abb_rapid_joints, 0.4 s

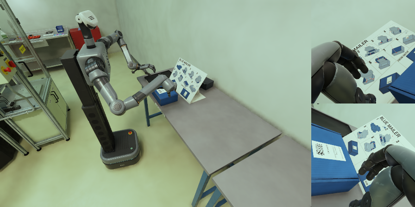R joints 19 49 -10 103 86 -67 -39, 583 -227 1063, 12 22 -97, 46 85 25, 50, tips 16 14 124, 27 80 125, 6 80 125, -16 80 121. L joints 69 81 -120 124 -54 -58 141, 506 163 1053, 64 -18 -75, -72 21 -66, 40, tips 17 -19 123, 26 -75 124, 6 -75 125, -15 -75 121. Torso joints 794. Base. Camera 304 -1125 1737, 13 76 -64, 98 -21 -5
T_ROB_R: MoveAbsJ [18.9,49.0,-10.1,103.3,86.0,-67.2,-39.4], vmax, fine, tool0;
T_ROB_R: g_MoveTo 49.9;
T_ROB_R: Set_thumb [16.4,13.6,123.6];
T_ROB_R: Set_index [26.5,79.8,124.7];
T_ROB_R: Set_middle [5.6,80.1,124.5];
T_ROB_R: Set_ring [-15.6,80.2,121.0];
T_ROB_L: MoveAbsJ [69.1,81.0,-120.5,123.9,-54.3,-58.5,141.0], vmax, fine, tool0;
T_ROB_L: g_MoveTo 40.1;
T_ROB_L: Set_thumb [16.5,-18.7,123.3];
T_ROB_L: Set_index [26.1,-75.3,124.4];
T_ROB_L: Set_middle [5.6,-75.2,124.7];
T_ROB_L: Set_ring [-15.1,-75.4,121.1];
Set_torso [793.7];
Set_base [0.0,0.0,0.0];

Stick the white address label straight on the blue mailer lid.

Stop;
